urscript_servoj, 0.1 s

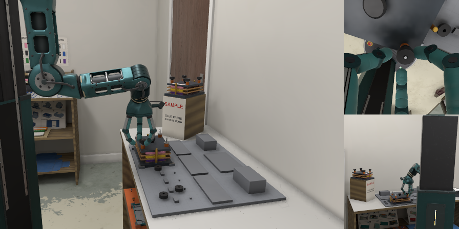R joints -24 -6 105 40 -92 102, 304 175 100, 0 0 -100, 26 -96 0, 35, tips 0 -24 152, 24 14 153, -21 12 152. Torso joints 832. Base. Camera 567 -718 425, -16 96 -24, 98 17 3
servoj([-0.4149, -0.1036, 1.8360, 0.6908, -1.5985, 1.7864])
rq_move(195)
set_thumb([0.000, -0.024, 0.152])
set_index([0.024, 0.014, 0.153])
set_middle([-0.021, 0.012, 0.152])
set_torso([0.832])
set_base([0.000, 0.000, 0.0000])

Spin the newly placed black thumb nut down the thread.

servoj([-0.3887, -0.1320, 1.8626, 0.6916, -1.6179, 1.7702])
rq_move(201)
set_index([0.020, 0.012, 0.152])
set_middle([-0.022, 0.012, 0.152])
set_base([0.000, 0.000, -0.0002])
